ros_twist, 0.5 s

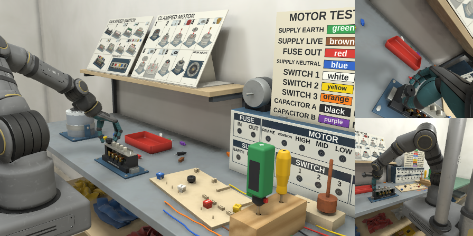R 419 268 82, 0 0 -100, 98 -20 0, 32, tips 13 17 105, 20 62 105, 5 62 105. Base. Camera -135 -810 442, 61 76 -23, 78 -63 0

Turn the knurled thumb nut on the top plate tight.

twist: {linear: {x: 0.001, y: 0.001, z: -0.001}, angular: {x: -0.01, y: 0.00, z: 0.00}}
gripper: {position: 0.024}
thumb: {thumb_x: 0.001, thumb_y: 0.011, thumb_z: 0.000}
index: {index_x: 0.000, index_y: -0.008, index_z: 0.000}
middle: {middle_x: -0.001, middle_y: -0.010, middle_z: 0.000}
cmd_vel: {linear: {x: 0.000, y: 0.000}, angular: {z: 0.000}}
